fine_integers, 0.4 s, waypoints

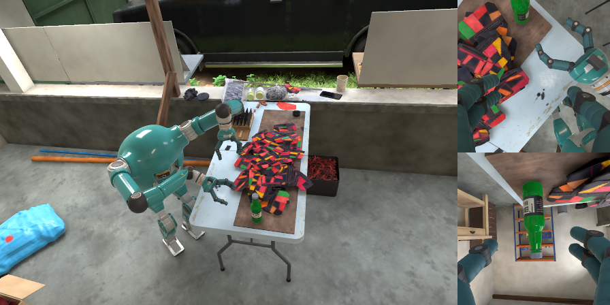R 581 119 154, 81 40 -42, -44 90 1, 90, tips 0 -54 145, 12 53 147, -12 53 146. L 501 215 316, 18 -13 -97, -31 -95 7, 84, tips 0 51 145, 12 -50 146, -12 -50 147. Base. Camera 1414 -443 1312, -61 44 -66, 66 75 -11
58095,11888,15419,-4507,19700,3005,8991,0,-5422,14510,1152,5289,14666,-1151,5268,14616,50090,21536,31650,29846,-4610,3068,8419,0,5119,14511,1151,-5030,14637,-1152,-4991,14658,0,0,0

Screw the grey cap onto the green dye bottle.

done
